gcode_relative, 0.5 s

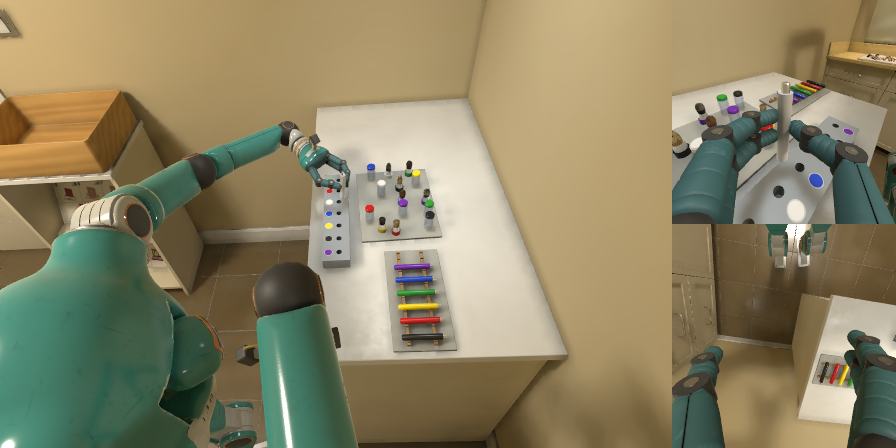R 336 -79 1080, 0 0 -100, 0 100 0, 126, tips 0 -75 146, 12 74 147, -12 74 147. L 488 492 924, 49 -85 -21, -87 -50 0, 9, tips 0 13 145, 12 -13 146, -12 -13 146. Base. Camera 367 -309 1670, 8 66 -75, 98 -20 -7

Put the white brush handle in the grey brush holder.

T2 G91 G1 X-10.3 Y16.7 Z-16.1 A-3.4 B-1.3 C2.6 S0.0
